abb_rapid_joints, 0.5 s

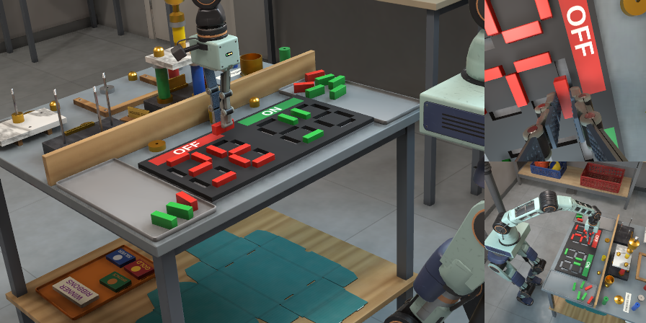R joints -10 52 27 82 -27 53 -44, 547 259 80, 0 -2 -100, 100 -3 0, 15. Torso joints 373. Base. Camera -705 1305 750, 68 -59 -43, -68 -72 -8
MoveAbsJ [-10.1,51.5,26.6,82.0,-26.8,53.3,-44.0], vmax, fine, tool0;
g_MoveTo 15.2;
Set_torso [373.0];
Set_base [0.0,0.0,0.0];

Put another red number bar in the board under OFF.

MoveAbsJ [-11.2,54.2,27.5,79.9,-28.5,53.0,-42.5], vmax, fine, tool0;
g_MoveTo 8.5;
Set_base [0.0,0.2,0.0];
